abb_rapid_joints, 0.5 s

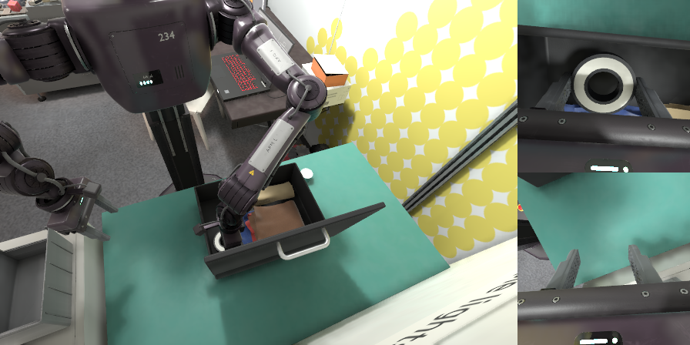R joints 105 80 -104 132 -73 6 76, 376 -241 261, 11 26 -96, 92 -39 0, 62. L joints 76 17 -107 80 -60 -5 54, 465 17 57, -2 -14 -99, -99 14 0, 78. Torso joints 806. Base. Camera 750 -56 848, -50 30 -82, 45 89 6
T_ROB_R: MoveAbsJ [104.8,79.9,-103.8,131.7,-73.1,6.5,75.6], vmax, fine, tool0;
T_ROB_R: g_MoveTo 62.3;
T_ROB_L: MoveAbsJ [76.1,17.2,-106.8,80.4,-60.2,-5.4,54.4], vmax, fine, tool0;
T_ROB_L: g_MoveTo 78.1;
Set_torso [806.3];
Set_base [0.0,0.0,0.0];

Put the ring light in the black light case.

T_ROB_L: MoveAbsJ [74.1,16.3,-107.7,77.7,-58.4,-5.8,52.6], vmax, fine, tool0;
T_ROB_L: g_MoveTo 68.2;
Set_base [0.1,0.0,0.0];
